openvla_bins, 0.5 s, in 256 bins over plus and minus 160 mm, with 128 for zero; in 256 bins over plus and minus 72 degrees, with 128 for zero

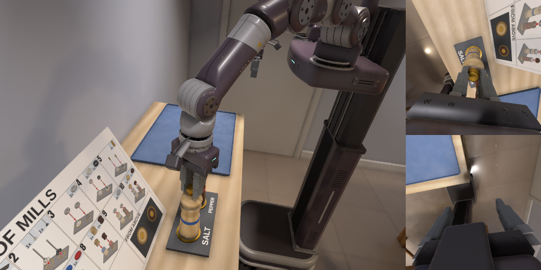R 247 -309 1239, -7 85 52, 16 -50 85, 94. L -25 123 592, -8 85 52, -80 -36 47, 24. Base. Camera 1431, 8 -85 -52

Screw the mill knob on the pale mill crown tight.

128 128 128 128 128 128 255 127 127 127 128 129 128 106 128 128 128
